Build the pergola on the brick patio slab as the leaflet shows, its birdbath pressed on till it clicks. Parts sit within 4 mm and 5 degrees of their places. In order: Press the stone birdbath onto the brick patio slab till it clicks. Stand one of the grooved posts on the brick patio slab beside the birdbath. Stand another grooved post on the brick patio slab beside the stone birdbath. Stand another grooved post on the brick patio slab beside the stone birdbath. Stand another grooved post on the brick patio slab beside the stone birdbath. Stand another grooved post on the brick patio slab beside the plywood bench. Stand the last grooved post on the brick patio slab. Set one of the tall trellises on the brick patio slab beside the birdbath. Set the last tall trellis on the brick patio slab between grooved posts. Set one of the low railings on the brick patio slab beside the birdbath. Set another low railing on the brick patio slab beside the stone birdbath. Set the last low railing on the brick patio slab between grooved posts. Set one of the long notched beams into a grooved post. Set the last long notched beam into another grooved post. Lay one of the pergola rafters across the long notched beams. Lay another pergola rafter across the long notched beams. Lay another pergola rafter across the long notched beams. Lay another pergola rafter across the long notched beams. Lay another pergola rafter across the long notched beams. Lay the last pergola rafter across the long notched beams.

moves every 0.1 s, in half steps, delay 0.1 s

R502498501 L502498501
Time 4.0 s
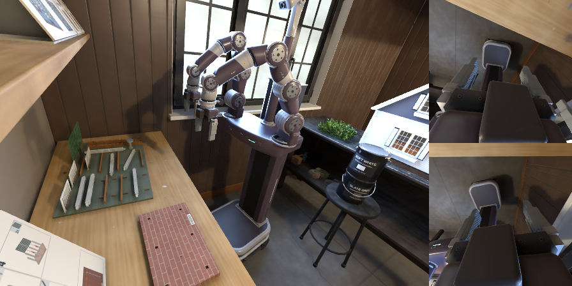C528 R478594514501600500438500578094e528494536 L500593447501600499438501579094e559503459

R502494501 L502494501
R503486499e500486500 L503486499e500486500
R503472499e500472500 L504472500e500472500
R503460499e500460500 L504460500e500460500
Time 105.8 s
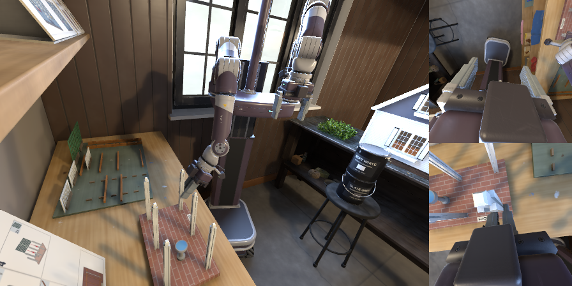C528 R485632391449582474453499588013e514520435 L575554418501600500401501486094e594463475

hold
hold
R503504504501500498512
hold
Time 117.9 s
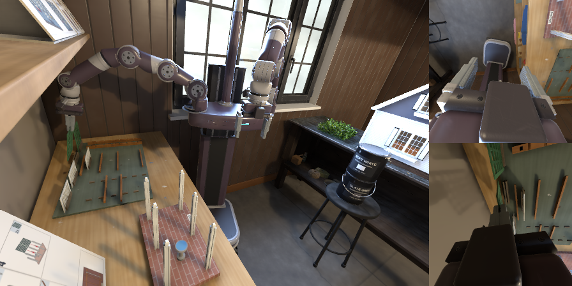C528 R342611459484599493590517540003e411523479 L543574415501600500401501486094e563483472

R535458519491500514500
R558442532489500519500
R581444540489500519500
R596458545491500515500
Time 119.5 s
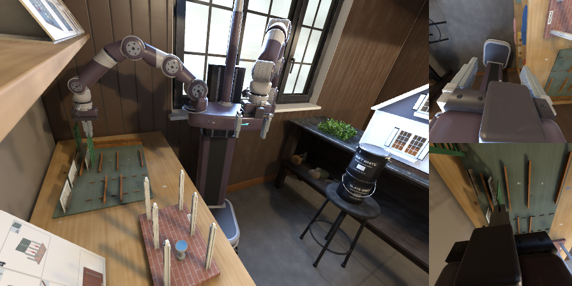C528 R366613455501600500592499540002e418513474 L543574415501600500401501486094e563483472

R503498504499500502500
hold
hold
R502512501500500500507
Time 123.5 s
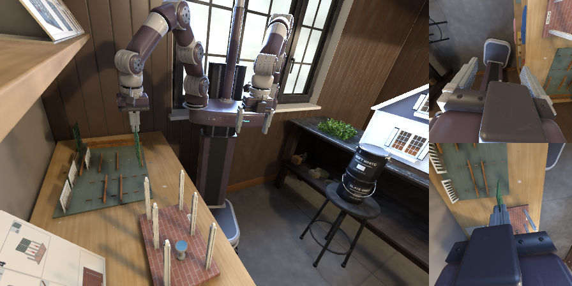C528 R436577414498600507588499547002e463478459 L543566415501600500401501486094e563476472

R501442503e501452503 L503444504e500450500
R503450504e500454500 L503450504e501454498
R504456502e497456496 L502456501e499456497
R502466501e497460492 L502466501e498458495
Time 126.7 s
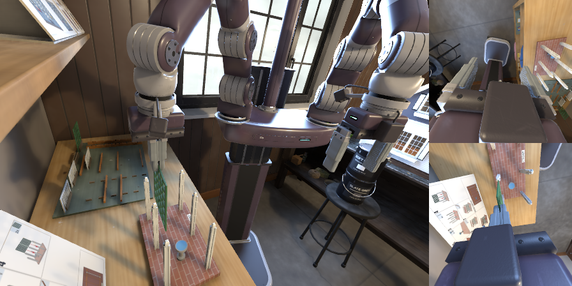C528 R476564339498600507588499547002e503465384 L583553341501600500401501486094e603463397

hold
hold
hold
hold
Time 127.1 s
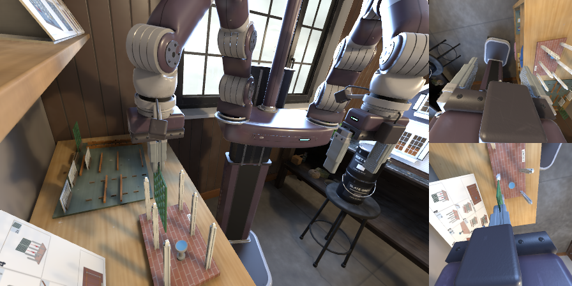C528 R476565338498600507588499547002e503465383 L583554339501600500401501486094e603463397

hold
hold
R502504501
R503510499
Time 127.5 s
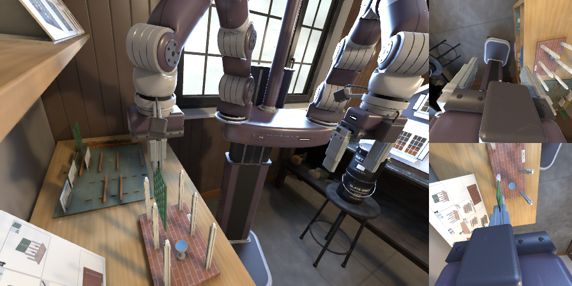C528 R476565338498600507588499547002e503465383 L583554340501600500401501486094e603463397

R502512496
R501508498
R502504501
hold
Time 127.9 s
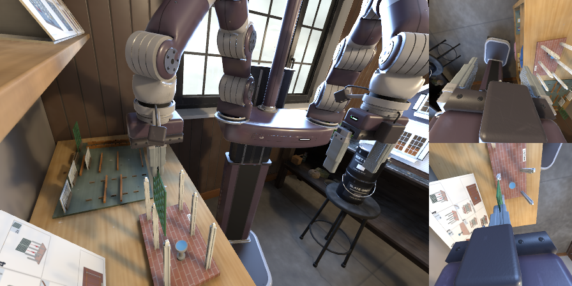C528 R476567337498600507588499547002e503466382 L583554340501600500401501486094e603463397

hold
hold
R504500502
R504502500
R504508500
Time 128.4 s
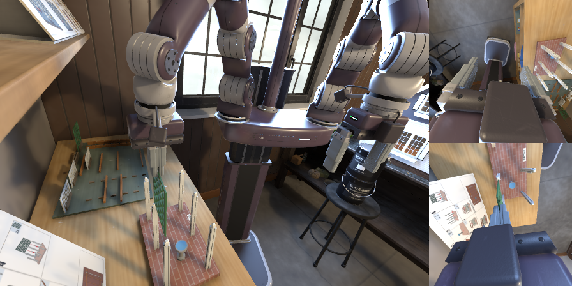C528 R476568337498600507588499547002e503466382 L583554340501600500401501486094e603463397

R504516502
R503520504
R501518503
R501510503
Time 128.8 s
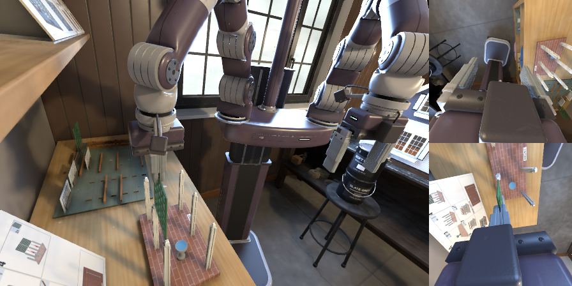C528 R477572337498600507588498547002e502468380 L583554340501600500401501486094e603463397

hold
hold
hold
R504498502
R503502499
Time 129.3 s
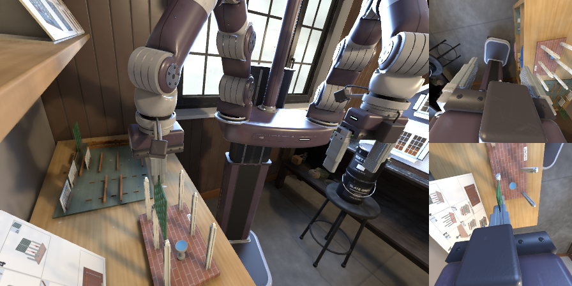C528 R477572337498600507588499547002e502468380 L583554340501600500401501486094e603463397

R502508501
R501510503
R503506504
hold
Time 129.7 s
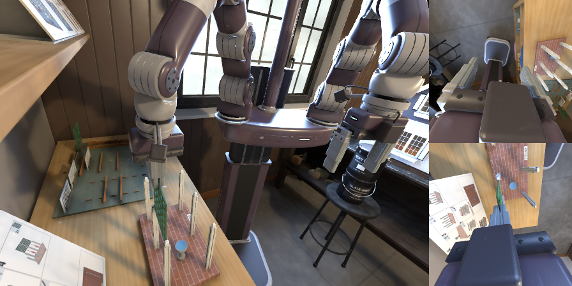C528 R476574337498600507588499547002e501469379 L583554340501600500401501486094e603463397

hold
hold
R498516508495500497500
R495536515489500495500
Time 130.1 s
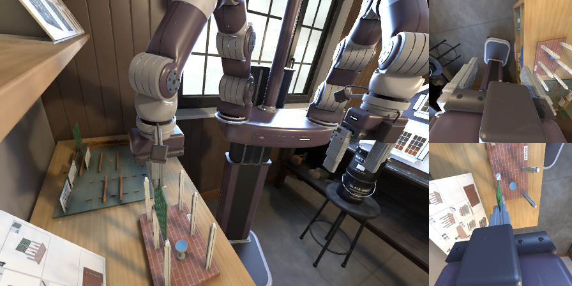C528 R477576337498600506588499547002e501470378 L583554340501600500401501486094e603463397

R498554514489500495500
R498566508
R501584503497498501500
R502596501
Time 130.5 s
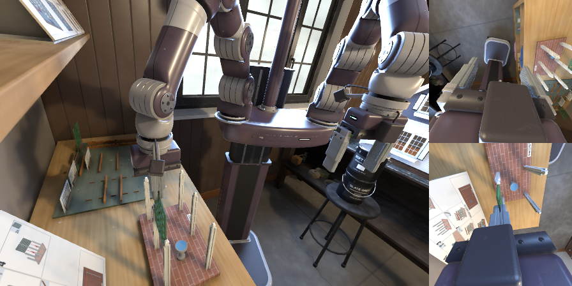C528 R476590339501600502588499547002e496476374 L583554340501600500401501486094e603463397

R502600501
R504596502
R503578504
R503556504
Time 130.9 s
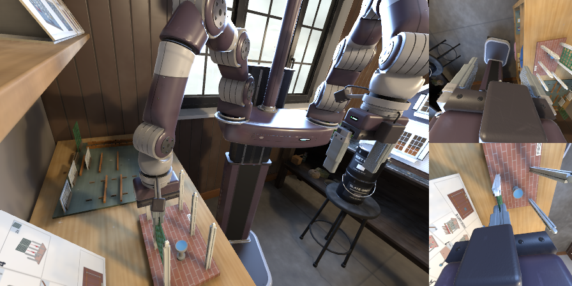C528 R476610339500600502588499547002e491489365 L583554340501600500401501486094e603463397

R502540501
R502532501
R502520501
hold
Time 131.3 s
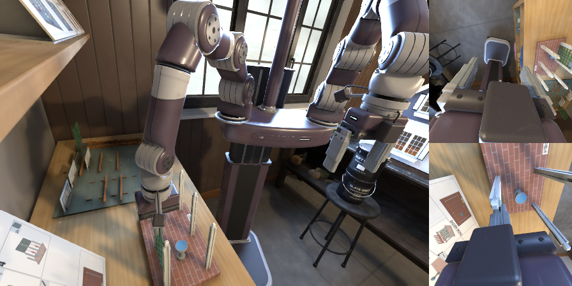C528 R476616339500600501588499548002e490494363 L583554340501600500401501486094e603463397

hold
hold
R504504502498502499512
hold
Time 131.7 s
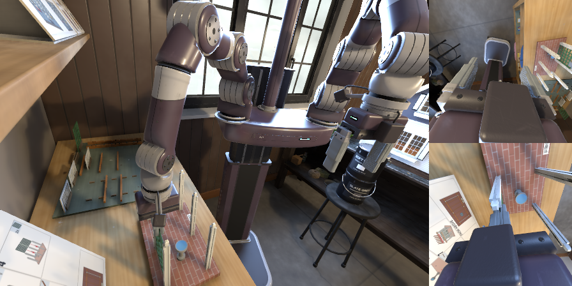C528 R476616339500600501588499547002e490495363 L583554340501600500401501486094e603463397

R504504502500500500500
hold
R501490503
R502470505
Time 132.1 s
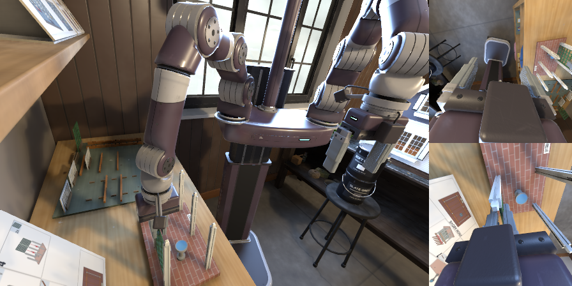C528 R476617339500600501588499547014e490495363 L583554340501600500401501486094e603463397

R500446504500500500506
R500422504
R496408509500500500508
R481406526
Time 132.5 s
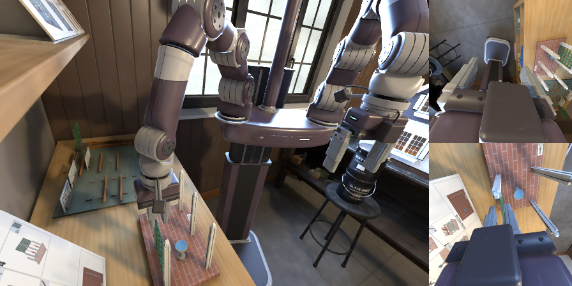C528 R476605339500600501588500547028e492487366 L583554340501600500401501486094e603463397

R463416547499502502500
R443442566498502504500
R430468580498502504500
R424488586500502504500
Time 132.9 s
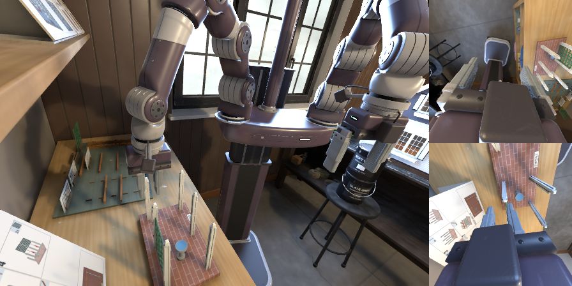C528 R465590351498600499589502546028e490474382 L583554340501600500401501486094e603463397

R426496587499502506500
R426498587499502506500
R426498587499502506500
R426498587499502506500
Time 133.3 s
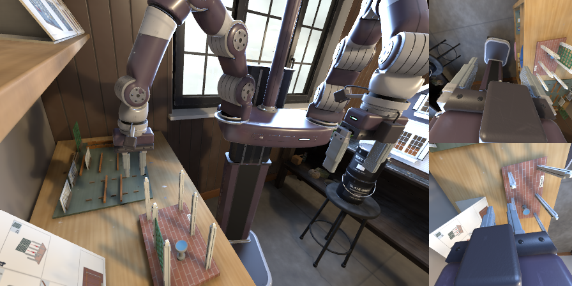C528 R449590368495600497589506545028e482473392 L583554340501600500401501486094e603463397

R425498589499504506500
R425500589499504506500
R426504587499502506500
R426514587499502506500
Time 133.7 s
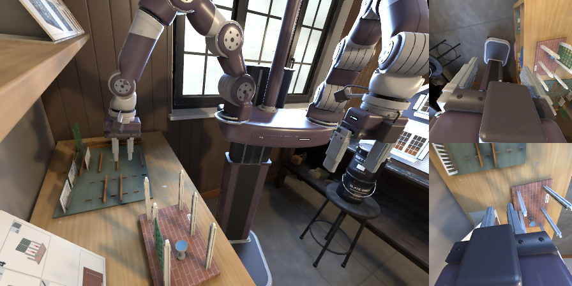C528 R434591386492600495590510543028e474475403 L583554340501600500401501486094e603463397

R427522585499502506500
R428532583499502506500
R429538582499502506500
R432544579499504506500
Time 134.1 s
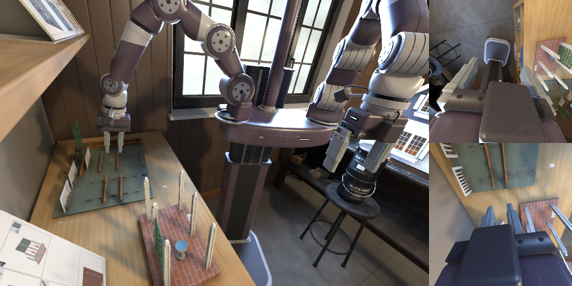C528 R420596400489599494590513542028e467480410 L583554340501600500401501486094e603463397

R433548577499502506500
R426546565499502506500
R415540549499502506500
R406526516
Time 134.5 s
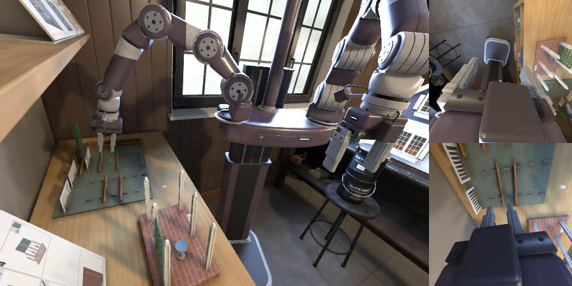C528 R405606414486599493590516540028e457491419 L583554340501600500401501486094e603463397

R402514483
R401504461
R408498455
R424496460
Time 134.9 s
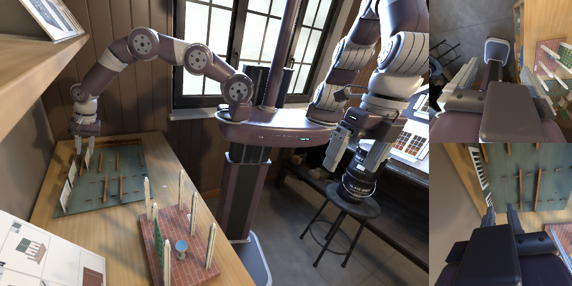C528 R382609409486599493590516540028e447510417 L583554340501600500401501486094e603463397

R444498469
R470498484
hold
hold
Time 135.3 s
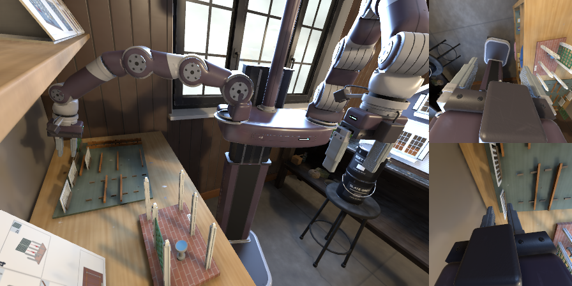C528 R374609404485599493590517540028e445519414 L583554340501600500401501486094e603463397

hold
hold
B495498500
B487495500
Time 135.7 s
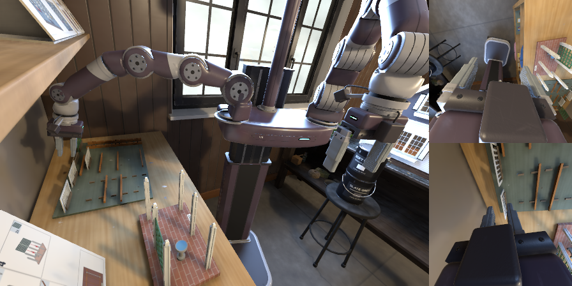C528 R374609404484599493590517540028e445519414 L583554340501600500401501486094e603463397

B477491500
B467488500
B458485500
B450482500
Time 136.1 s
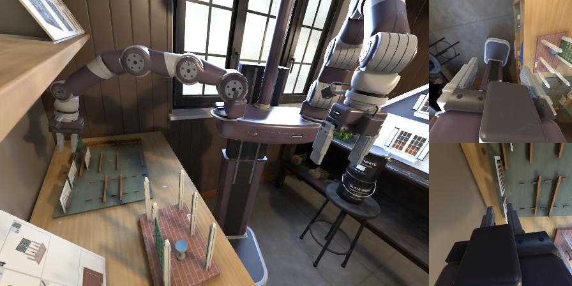C528 R368609417484599493590517540028e438519427 L576554352501600500401501486094e597463410

B445480500
B440478501
B435476501
B433476500
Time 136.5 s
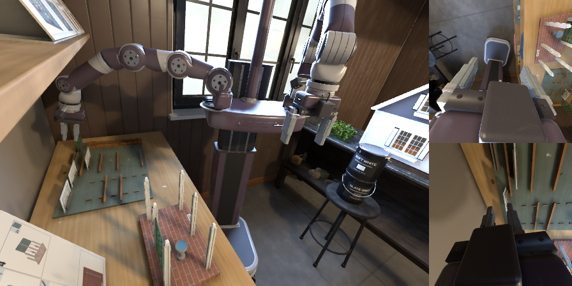C528 R357609436484599493590517540028e429519443 L566554372501600500401501486094e588463426

B433476500
B434476500
B436477500
B441479500
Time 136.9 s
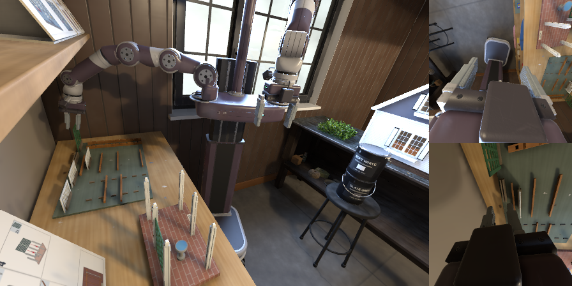C528 R343609463484599493590517540028e416519469 L552554399501600500401501486094e574463452

B446480500
B454483500
B461486500
B471489500
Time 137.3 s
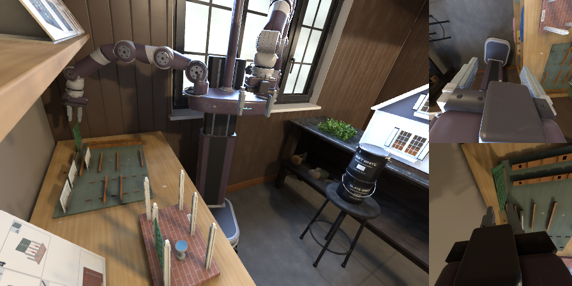C528 R332609485485599492590517540028e403519494 L540553421501600500401501486094e561463477

B480492501
B490496500
hold
hold
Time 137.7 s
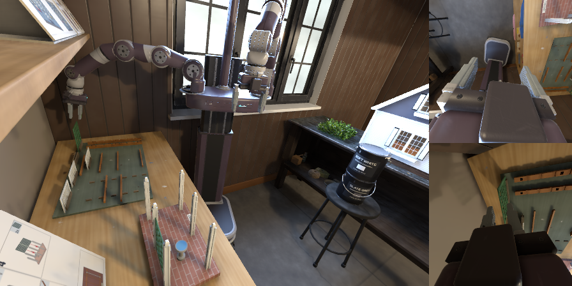C528 R329609490485599493590517540028e400519499 L538553426501600500401501486094e558463482

hold
hold
hold
hold
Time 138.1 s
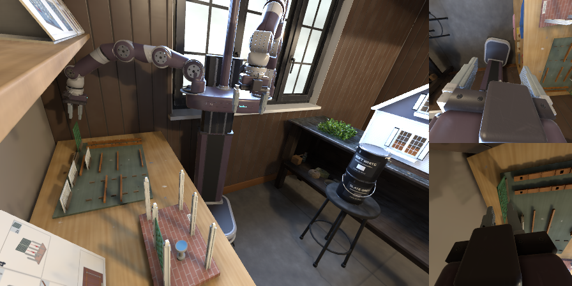C528 R329609489484599493590517540028e400519499 L538554425501600500401501486094e558463482

hold
hold
R505510503
R506522507
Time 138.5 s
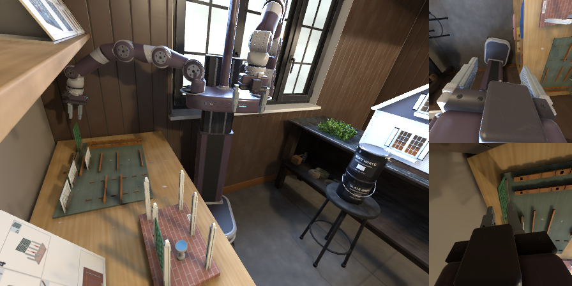C528 R329609489484599493590517540028e400519499 L538554425501600500401501486094e558463482

R504520506
hold
hold
hold
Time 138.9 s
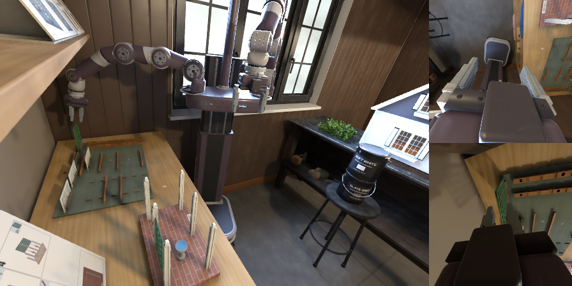C528 R329612490485599493590517540028e399521500 L538554425501600500401501486094e558463482

hold
hold
R501510498500500500497
R497524496
R497530496500500500497
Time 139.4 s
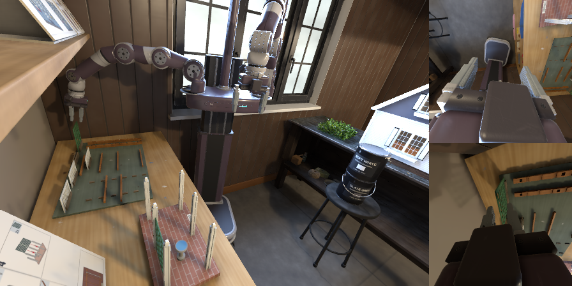C528 R329614489485599493590517540025e399524499 L538554425501600500401501486094e558463482

R496526498
R500514500500500500497
hold
hold
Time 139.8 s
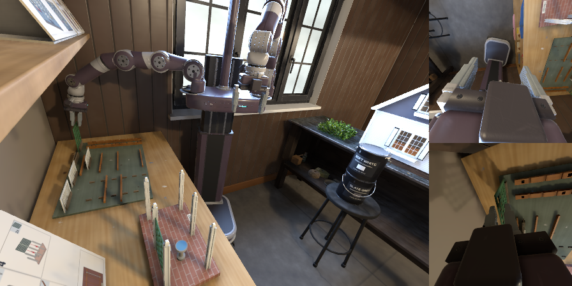C528 R328619489485599493590516540019e399529499 L538554425501600500401501486094e558463482

R504498502499500502497
hold
R502498501500500500497
hold
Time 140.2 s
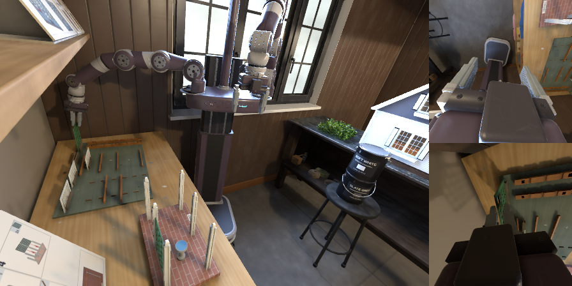C528 R329619489484599493590517540016e399529499 L538554425501600500401501486094e558463482

R502498501500500500497
hold
R504496502500500500497
hold
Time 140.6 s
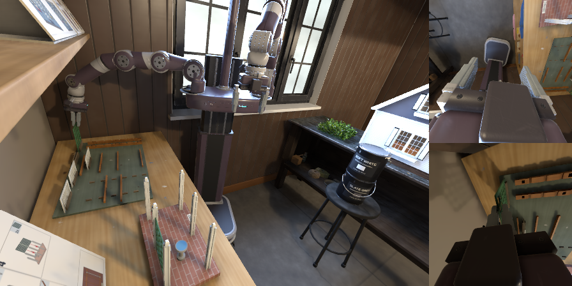C528 R328619489485599493590517540004e399529499 L538554425501600500401501486094e558463482

R504498502500500500497
hold
R502496501
R500482500
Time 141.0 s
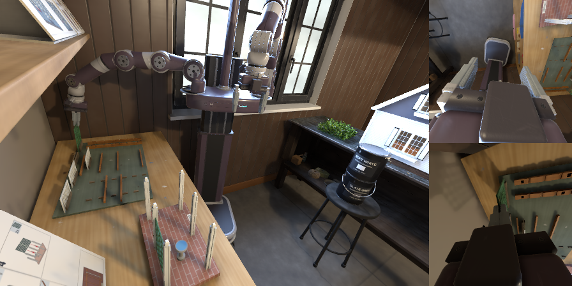C528 R329618489485599493590516540003e399529499 L538554425501600500401501486094e558463482

R500466500
R500452500500500504507
R504456502
R503472499499500502500
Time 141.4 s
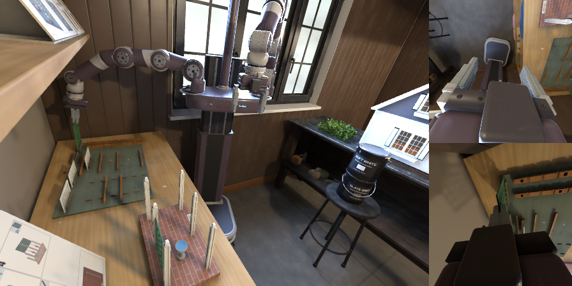C528 R328614489485599494590516540003e399524499 L538554425501600500401501486094e558463482

hold
R502498501
hold
hold
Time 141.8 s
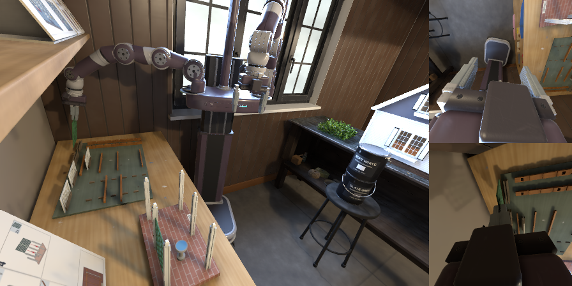C528 R328610489484599493590517540002e399522499 L538554425501600500401501486094e558463482

hold
hold
hold
R523494513500500500490
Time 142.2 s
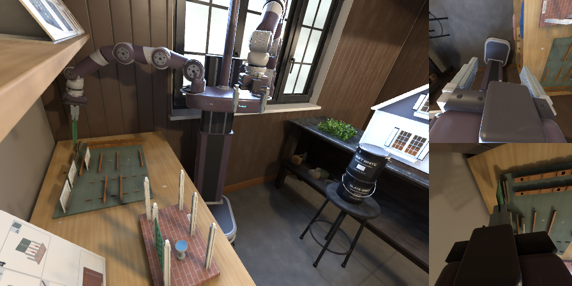C528 R329610489484599493590517540002e399521499 L538554425501600500401501486094e558463482

R548492525
R574492539
R594494548
R606496552
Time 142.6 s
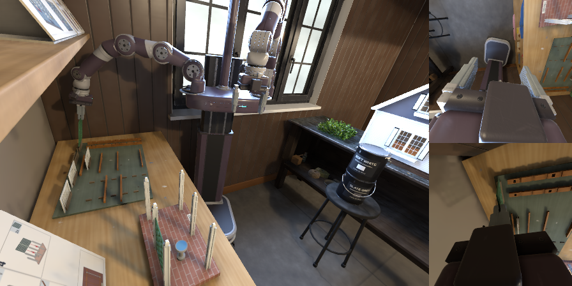C528 R337610493484598493590518540002e402510501 L538554425501600500401501486094e558463482

R602500541500500496500
R575506491503500488500
R539512436508500484500
R513514402508500482500
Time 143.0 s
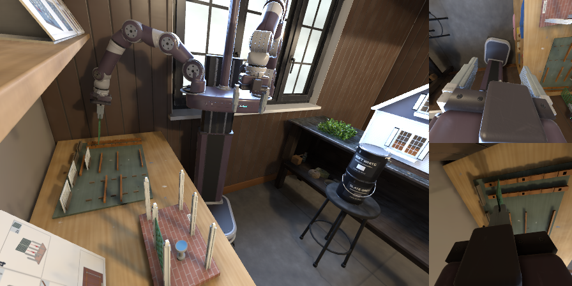C528 R356609500486599493590515540002e408498505 L538554426501600500401501486094e558463482

R503512395508500484500
R500508410504500486500
R500504434502500492500
R501500465500500496500
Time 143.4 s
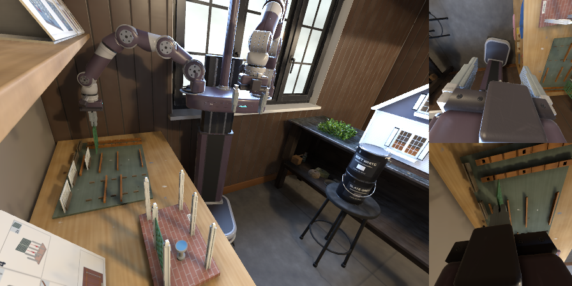C528 R357613480498600500591502540002e406505491 L538554425501600500401501486094e558463482

hold
R502498501
hold
R502502501499500502507
